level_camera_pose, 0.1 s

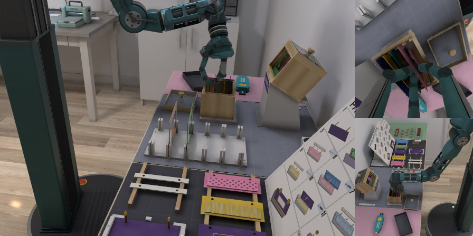R 144 417 1019, -2 100 0, -36 -1 93, 7, tips 0 -9 152, 18 10 153, -6 4 152. Base. Camera 535, 1 49 87, 100 -3 0
R536604505498600500464499593007t500500500i500500500m500500500 B500500500

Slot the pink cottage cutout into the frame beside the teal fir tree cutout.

R536602505498600500465499594020t500489500i499499500m487507500
